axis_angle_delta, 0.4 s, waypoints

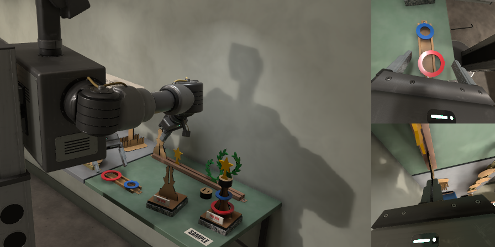R 565 172 106, -10 51 -85, -98 -20 0, 4. L 308 142 52, -4 -68 -73, -100 7 0, 101. Base. Camera -346 -1138 817, 57 73 -37, 80 -59 6

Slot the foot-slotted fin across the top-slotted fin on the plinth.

right position: -0.7 -1.3 5.8; rotation: -0.36 -0.28 0.89 4.7; gripper: 0.0
left position: 0.0 0.0 0.0; rotation: 0.25 -0.12 0.96 0.1
base: 0.0 0.0 0.0
